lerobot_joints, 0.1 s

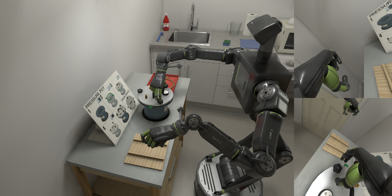R joints 87 24 -74 78 95 -69 -18, 547 -10 208, -1 -1 -100, 33 94 -1, 57, tips 15 11 124, 24 82 125, 7 83 125, -10 40 66, -22 39 59. L joints 41 58 -24 106 32 -64 39, 594 384 219, 44 7 -89, -88 -14 -45, 24, tips 17 -20 106, 17 -74 108, 6 -44 74, -10 -40 66, -22 -39 59. Torso joints 452. Base. Camera 544 979 910, 7 -81 -59, -100 -5 -5
{"right_j1.pos": 86.7, "right_j2.pos": 23.9, "right_j3.pos": -74.0, "right_j4.pos": 78.1, "right_j5.pos": 95.3, "right_j6.pos": -68.8, "right_j7.pos": -18.1, "right_grip.pos": 59, "right_thumb_x.pos": 14.7, "right_thumb_y.pos": 10.6, "right_thumb_z.pos": 123.8, "right_index_x.pos": 24.2, "right_index_y.pos": 82.2, "right_index_z.pos": 125.1, "right_middle_x.pos": 6.6, "right_middle_y.pos": 82.6, "right_middle_z.pos": 125.0, "right_ring_x.pos": -9.9, "right_ring_y.pos": 40.1, "right_ring_z.pos": 65.9, "right_little_x.pos": -21.6, "right_little_y.pos": 38.9, "right_little_z.pos": 59.3, "left_j1.pos": 40.9, "left_j2.pos": 58.0, "left_j3.pos": -24.5, "left_j4.pos": 106.2, "left_j5.pos": 32.1, "left_j6.pos": -63.9, "left_j7.pos": 39.1, "left_grip.pos": 25, "left_thumb_x.pos": 16.6, "left_thumb_y.pos": -19.6, "left_thumb_z.pos": 106.5, "left_index_x.pos": 16.6, "left_index_y.pos": -74.1, "left_index_z.pos": 107.7, "left_middle_x.pos": 6.3, "left_middle_y.pos": -43.6, "left_middle_z.pos": 74.3, "left_ring_x.pos": -9.8, "left_ring_y.pos": -40.0, "left_ring_z.pos": 66.0, "left_little_x.pos": -21.6, "left_little_y.pos": -39.4, "left_little_z.pos": 59.2, "t1.pos": 451.6, "forward.pos": 0.0, "left.pos": 0.0, "turn_left.pos": 0.0}

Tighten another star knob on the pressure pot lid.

{"right_j1.pos": 85.6, "right_j2.pos": 22.2, "right_j3.pos": -73.7, "right_j4.pos": 75.6, "right_j5.pos": 96.6, "right_j6.pos": -69.4, "right_j7.pos": -23.0, "right_grip.pos": 59, "right_thumb_x.pos": 14.7, "right_thumb_y.pos": 10.7, "right_thumb_z.pos": 123.8, "right_index_x.pos": 24.3, "right_index_y.pos": 82.2, "right_index_z.pos": 125.1, "right_middle_x.pos": 6.6, "right_middle_y.pos": 82.5, "right_middle_z.pos": 125.1, "right_ring_x.pos": -10.0, "right_ring_y.pos": 40.2, "right_ring_z.pos": 65.4, "right_little_x.pos": -21.3, "right_little_y.pos": 38.9, "right_little_z.pos": 59.3, "left_j1.pos": 40.9, "left_j2.pos": 58.0, "left_j3.pos": -24.5, "left_j4.pos": 106.3, "left_j5.pos": 32.1, "left_j6.pos": -64.0, "left_j7.pos": 39.2, "left_grip.pos": 25, "left_thumb_x.pos": 15.9, "left_thumb_y.pos": -19.0, "left_thumb_z.pos": 107.0, "left_index_x.pos": 16.6, "left_index_y.pos": -74.0, "left_index_z.pos": 107.7, "left_middle_x.pos": 6.3, "left_middle_y.pos": -43.6, "left_middle_z.pos": 74.4, "left_ring_x.pos": -9.8, "left_ring_y.pos": -39.8, "left_ring_z.pos": 66.4, "left_little_x.pos": -21.4, "left_little_y.pos": -39.4, "left_little_z.pos": 59.3, "t1.pos": 451.6, "forward.pos": 0.0, "left.pos": 0.0, "turn_left.pos": 0.0}
